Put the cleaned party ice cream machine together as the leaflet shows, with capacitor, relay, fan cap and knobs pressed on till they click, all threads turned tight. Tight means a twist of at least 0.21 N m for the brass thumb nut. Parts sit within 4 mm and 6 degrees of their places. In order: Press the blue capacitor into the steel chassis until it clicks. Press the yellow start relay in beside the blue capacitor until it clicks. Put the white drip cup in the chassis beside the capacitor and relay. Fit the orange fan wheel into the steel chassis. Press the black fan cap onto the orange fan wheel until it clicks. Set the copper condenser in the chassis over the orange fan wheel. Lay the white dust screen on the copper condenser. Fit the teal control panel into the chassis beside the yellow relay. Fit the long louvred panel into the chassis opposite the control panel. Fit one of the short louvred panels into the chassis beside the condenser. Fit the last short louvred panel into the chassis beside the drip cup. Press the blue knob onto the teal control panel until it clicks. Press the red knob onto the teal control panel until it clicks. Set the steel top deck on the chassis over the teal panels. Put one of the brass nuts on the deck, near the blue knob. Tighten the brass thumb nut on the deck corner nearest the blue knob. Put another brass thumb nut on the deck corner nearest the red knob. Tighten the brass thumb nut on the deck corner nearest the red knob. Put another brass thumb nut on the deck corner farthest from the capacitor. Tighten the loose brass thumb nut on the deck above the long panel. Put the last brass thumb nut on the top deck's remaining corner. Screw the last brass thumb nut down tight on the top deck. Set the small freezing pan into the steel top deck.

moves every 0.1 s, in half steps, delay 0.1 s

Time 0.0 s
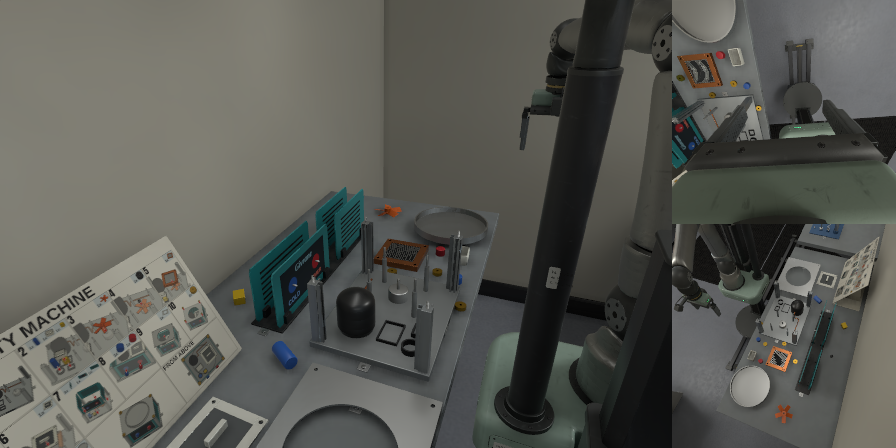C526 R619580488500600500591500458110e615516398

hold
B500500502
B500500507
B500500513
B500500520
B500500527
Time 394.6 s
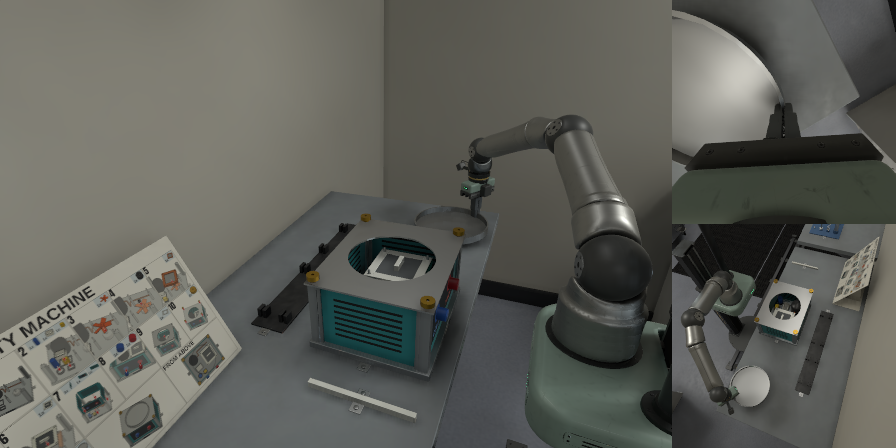C526 R611664582504600503585495552002e632571499

R485432492517500468500
R480430488519500467500
R474430484521500466500
R470430482520500465500e439448466
R465432480518500466500
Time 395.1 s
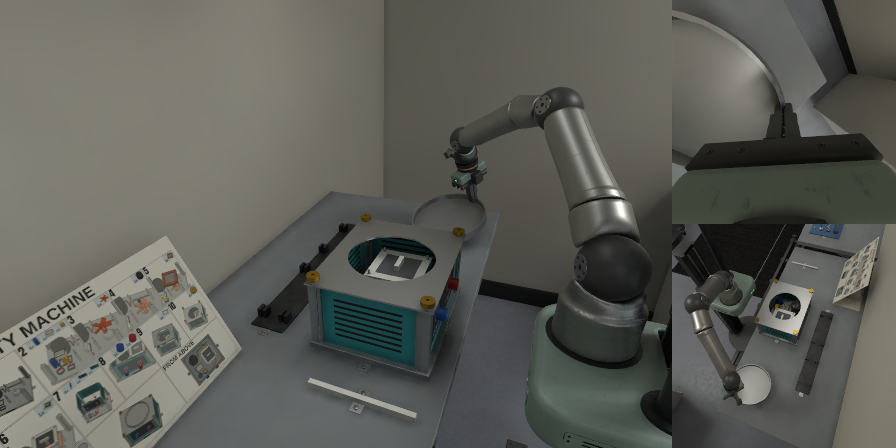C526 R606646579534592521578460547002e616553490

R461436478518500466500
R456436473520500465500
R451438472520500465500
R446442470518498466500
R445446468518500466500
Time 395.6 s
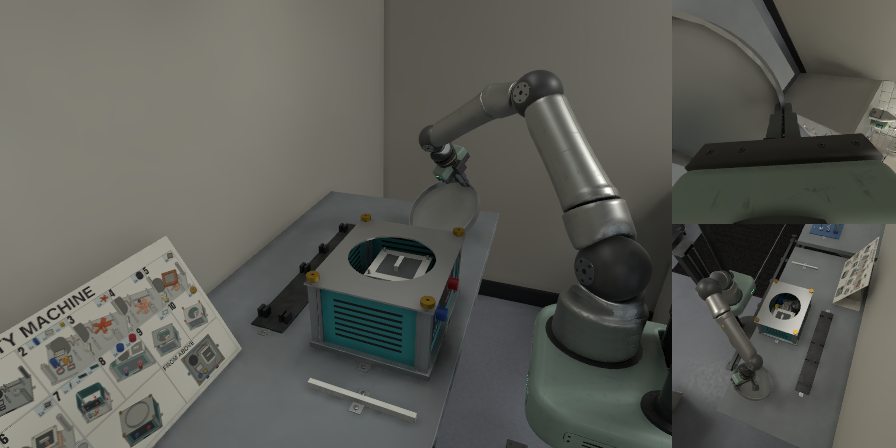C526 R595628573561570537560428536002e598546480

R441452466520500465500
R438458465520500465500e441508483
R441466466517500468500
R447474469514500475500
R461484478510500481500
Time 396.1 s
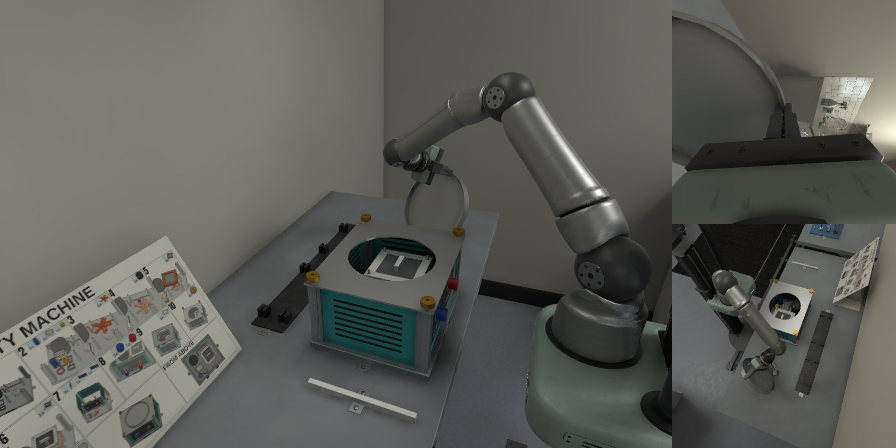C526 R580617563578539548534408520002e583548475

R476488485505500488500
R489484492
R496468497
R500438500502498499500
R499410498502494499500
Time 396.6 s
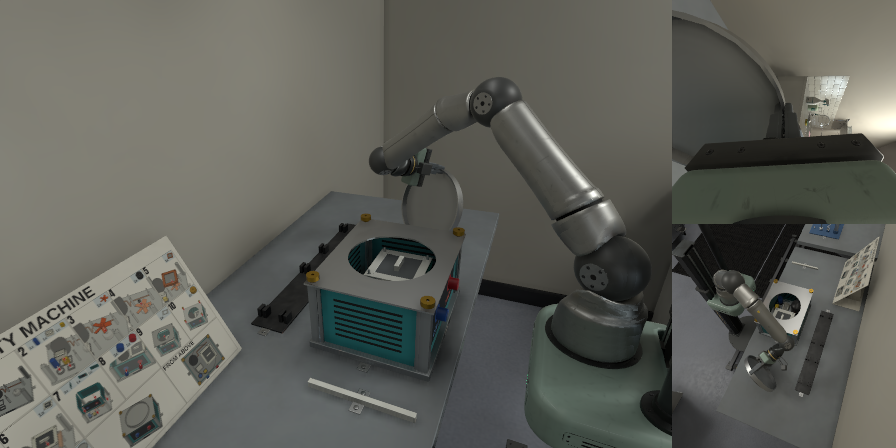C526 R575611561581532549526405517002e581546473

R494394492503488501500e529450460
R490390485503484501500
R488394473502482499500
R479398461502480499500
R472408447501478502500
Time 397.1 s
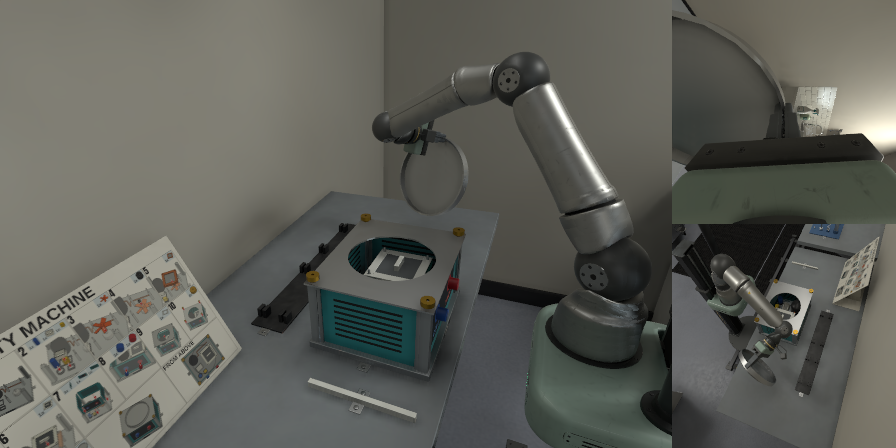C526 R573586558575531559524405519002e587534462

R468420435500478500500
R463434422502476499500
R460448415502476499500
R459460409500476500500
R454472404500476500500
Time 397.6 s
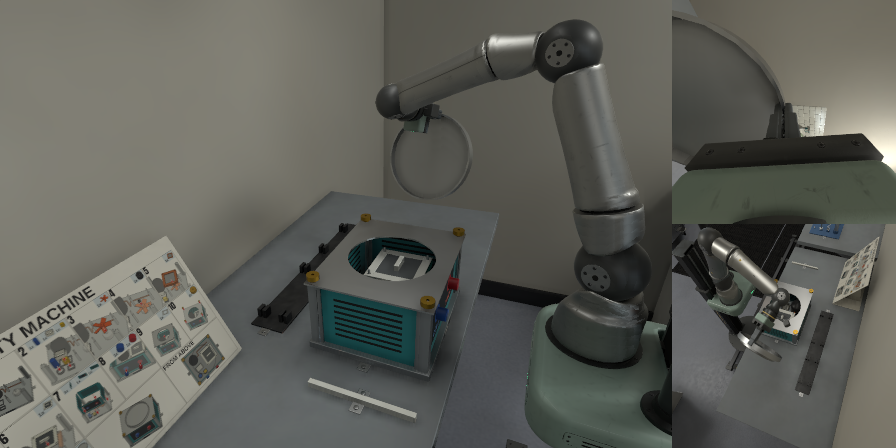C526 R563565536557530576518405525002e599520436

R455482402501478502500
R455490402501480502500
R456494403500480500500
R455496402500482500500
R454496400500482500500
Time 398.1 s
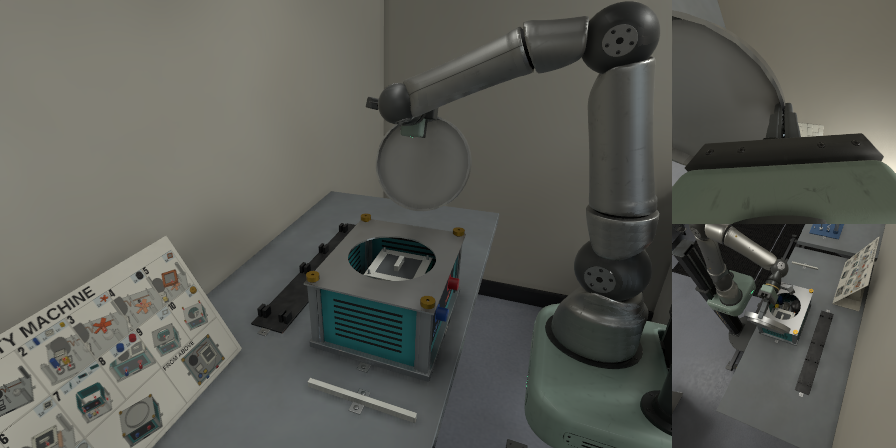C526 R552562511541531586513405528002e605517423

R455496402500482500500
R455496402500482500500
R455498402502482499500
R454498400503484501500
R454498400501484502500
